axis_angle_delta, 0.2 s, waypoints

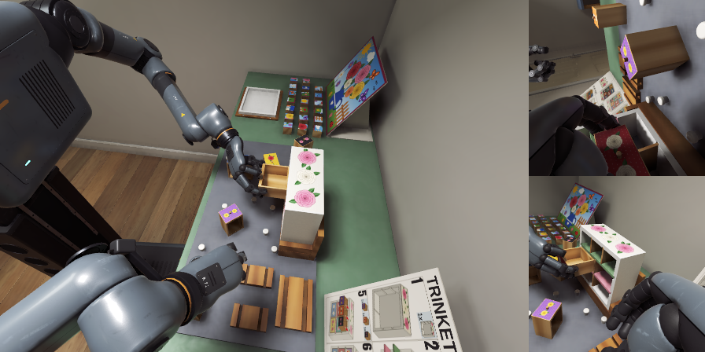R 455 -179 240, -20 37 -91, 87 49 0, 19, tips 17 29 123, 25 65 125, 6 65 125, -13 40 67. L 532 106 146, 87 -9 -49, 11 99 0, 80, tips 17 0 124, 28 -97 125, 6 -96 124, -13 -42 57. Base. Camera 547 -357 719, -1 64 -77, 100 4 2

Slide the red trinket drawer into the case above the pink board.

right position: 0.0 0.0 0.0; rotation: -0.67 -0.64 0.37 0.3; gripper: 1.9; thumb: 0.0 0.0 0.0; index: 0.0 -0.1 0.0; middle: 0.0 -0.1 0.0; ring: 0.0 0.0 0.0
left position: 0.5 0.0 0.1; gripper: 6.6; thumb: 0.1 -2.2 0.0; index: 0.0 0.8 0.1; middle: 0.0 1.4 -0.1; ring: 0.0 -0.1 -0.1
base: 0.0 0.0 0.0
